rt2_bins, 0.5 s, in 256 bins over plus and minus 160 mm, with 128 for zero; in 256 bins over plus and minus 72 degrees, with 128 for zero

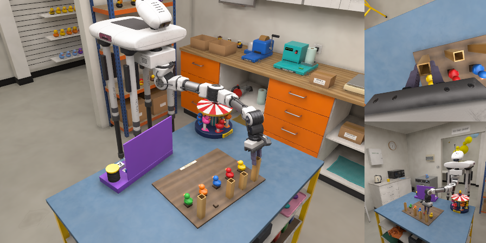R 978 -70 975, 20 -2 -98, -10 -100 0, 26. Base. Camera 1500 -1070 1846, -61 60 -52, 70 72 0

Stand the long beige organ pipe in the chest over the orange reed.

0 120 118 191 128 128 128 212 128 128 128
